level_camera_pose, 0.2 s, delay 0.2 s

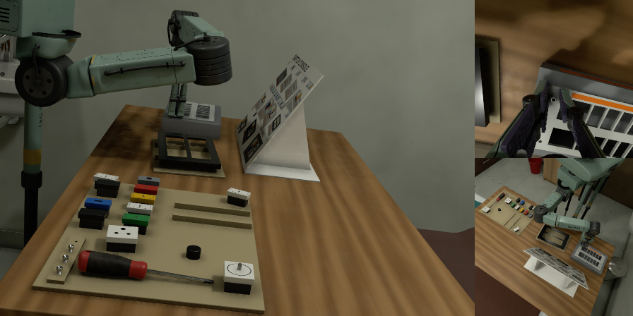R -126 386 1653, 0 100 0, -28 0 96, 15. Base. Camera 454, 4 29 96, 99 -14 0
R468596663500600500472500596015 B500500500

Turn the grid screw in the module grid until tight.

R469596662500600500408500539015
